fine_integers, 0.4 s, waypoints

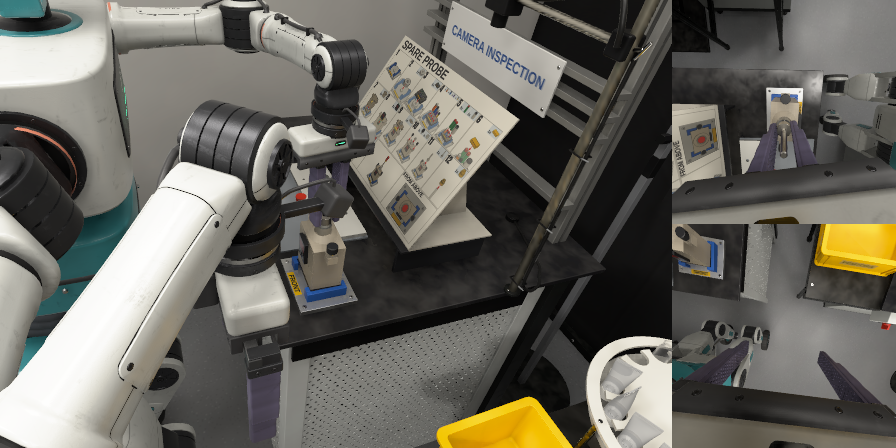R 230 -349 224, 0 0 -100, 0 -100 0, 128. L 426 -60 166, 0 0 -100, -99 -15 0, 24. Base. Camera 179 -633 653, 33 70 -63, 93 -35 9
23014,-34949,22372,-31395,0,0,12800,42591,-6004,16634,-23830,20438,-42,2437,0,0,0

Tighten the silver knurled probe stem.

23006,-34959,22395,-31396,0,-7,12800,42593,-6000,16634,-11825,29107,-64,1345,-7,-3,1
